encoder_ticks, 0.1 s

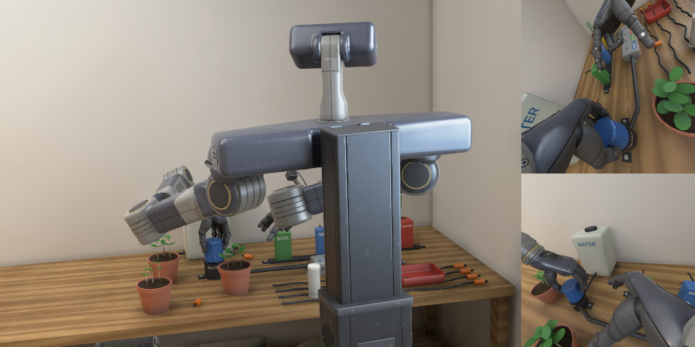R joints -68 74 101 99 -16 -72 -28, 538 37 140, 5 71 -70, 100 -7 0, 96, tips 15 -12 123, 23 106 124, 6 106 125, -9 40 66, -21 39 59. L joints 35 70 -71 58 87 -74 -51, 601 183 93, -3 9 -100, -39 92 9, 47, tips 15 -17 124, 21 -79 126, 4 -80 125, -12 -74 122, -28 -76 109. Torso joints 615. Base. Camera -1425 520 754, 95 -23 -21, -25 -97 -5
1279,2894,3192,3169,1869,1234,1735,96,15,-12,123,23,106,124,6,106,125,-9,40,66,-21,39,59,2447,2847,1238,2712,3039,1211,1472,47,15,-17,124,21,-79,126,4,-80,125,-12,-74,122,-28,-76,109,615,0,0,2048

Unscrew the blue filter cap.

1281,2894,3192,3167,1869,1235,1735,96,15,-12,123,23,106,124,6,106,125,-10,40,66,-21,39,59,2500,2823,1201,2850,2881,1302,1840,32,17,-42,118,20,-63,123,4,-71,123,-12,-72,122,-28,-74,109,615,0,0,2048
